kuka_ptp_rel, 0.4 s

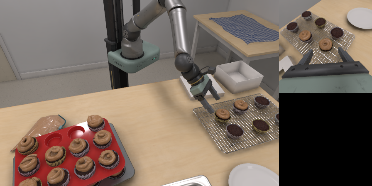R joints -4 43 -35 90 88 43 84, 731 -157 93, 69 18 -70, 25 -97 0, 87. Torso joints 518. Base. Camera 964 -832 689, -55 54 -64, 70 71 -1

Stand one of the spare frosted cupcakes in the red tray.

PTP_REL {A1 0.39, A2 6.72, A3 0.49, A4 -7.22, A5 2.13, A6 -0.41, A7 1.97}
SET_torso({t1 -1.2})
